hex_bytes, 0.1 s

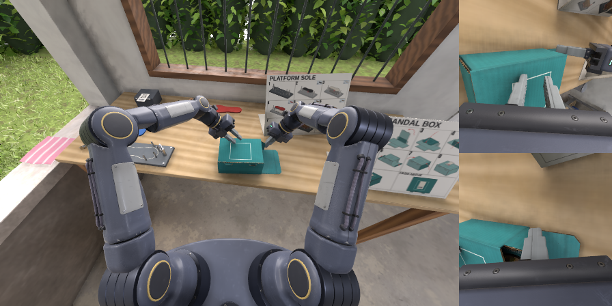R 181 599 543, -47 88 2, 88 47 -4, 0. L 31 533 518, 67 74 -2, 74 -67 -3, 26. Base. Head 0 51. Camera 634, 0 77 63, 100 0 0

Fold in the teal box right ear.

7B87D882788A7FE808FFB800800800800800800BFC800800800800800
